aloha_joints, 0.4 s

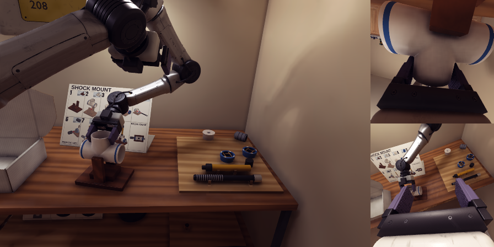R joints 48 21 -64 122 -88 67 -37, 296 78 458, -44 72 -53, 85 52 0, 94. L joints 12 44 -115 119 -74 -49 89, 66 61 177, 48 -75 -45, 84 54 -1, 70. Torso joints 735. Base. Camera 719 -272 539, -59 71 -39, 75 65 6
[0.216, 0.771, -2.014, 2.071, -1.295, -0.858, 1.558, 0.74, 0.829, 0.373, -1.119, 2.122, -1.532, 1.173, -0.647, 1.00, 0.735, 0.000, 0.000, 0.000]

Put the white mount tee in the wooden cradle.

[0.213, 0.726, -2.017, 1.940, -1.358, -0.848, 1.675, 0.63, 0.830, 0.372, -1.119, 2.123, -1.533, 1.173, -0.646, 1.00, 0.735, 0.000, 0.000, 0.000]
